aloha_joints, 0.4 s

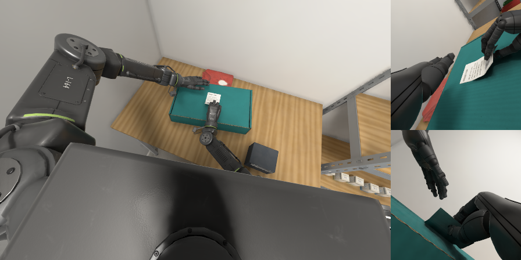R joints 7 3 -47 73 72 51 -63, 531 -3 907, 89 -2 -46, 46 -1 89, 0, tips 12 36 103, 16 44 105, 4 44 104, -10 40 101, -23 41 91. L joints 85 31 -131 73 22 20 67, 581 100 922, 9 -28 -96, -48 83 -28, 25, tips 47 -87 62, 22 -120 81, 4 -129 86, -14 -119 85, -33 -103 71. Torso joints 844. Base. Camera 112 12 1491, 40 7 -91, 18 -98 0
[1.480, 0.537, -2.292, 1.268, 0.392, 0.341, 1.161, 0.31, 0.047, -0.087, 0.062, 0.022, -0.120, 0.081, 0.004, -0.129, 0.086, -0.014, -0.119, 0.085, -0.033, -0.103, 0.071, 0.126, 0.047, -0.814, 1.275, 1.262, 0.890, -1.101, 0.00, 0.012, 0.036, 0.103, 0.016, 0.044, 0.105, 0.004, 0.044, 0.104, -0.010, 0.040, 0.101, -0.023, 0.041, 0.091, 0.844, 0.000, 0.000, 0.000]

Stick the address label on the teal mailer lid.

[1.386, 0.416, -2.302, 1.074, 0.339, 0.460, 1.117, 0.30, 0.048, -0.087, 0.062, 0.022, -0.120, 0.081, 0.004, -0.129, 0.086, -0.015, -0.121, 0.082, -0.033, -0.103, 0.072, 0.126, 0.048, -0.814, 1.275, 1.262, 0.890, -1.100, 0.00, 0.014, 0.052, 0.096, 0.016, 0.029, 0.098, 0.004, 0.040, 0.102, -0.010, 0.040, 0.100, -0.023, 0.041, 0.091, 0.844, 0.000, 0.000, 0.000]
